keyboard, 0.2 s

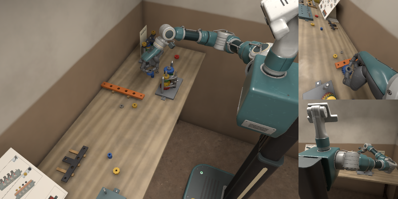R 5 767 896, 5 98 -18, -94 -1 -33, 8, tips 18 31 107, 18 64 108, 6 45 63, -10 43 56, -22 42 51. Base. Camera 924, 0 74 67, 100 0 0

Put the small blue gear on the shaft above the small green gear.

> d46 r21 w15 q4 x8
